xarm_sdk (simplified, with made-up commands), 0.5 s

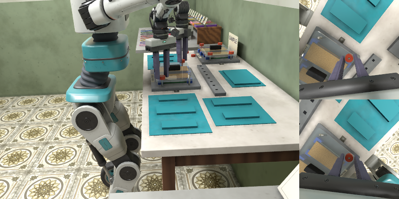R 287 -106 66, 0 0 -100, -84 -54 0, 37. L 406 146 67, 1 0 -100, 71 71 0, 32. Base. Camera 247 -1225 437, -2 92 -40, 100 0 -5
right.set_servo_cartesian([286.6, -106.0, 65.9, 179.9, 0.1, -57.1])
right.set_gripper_position(244)
left.set_servo_cartesian([406.0, 145.9, 66.9, 179.8, 0.3, 134.9])
left.set_gripper_position(215)
base.move(0.0, 0.0, 0.0)

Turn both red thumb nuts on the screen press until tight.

right.set_servo_cartesian([286.7, -106.0, 65.9, 179.9, 0.1, -33.8])
right.set_gripper_position(256)
left.set_servo_cartesian([405.9, 146.0, 66.6, 179.8, 0.2, 158.5])
left.set_gripper_position(253)
base.move(0.1, -0.1, 0.0)
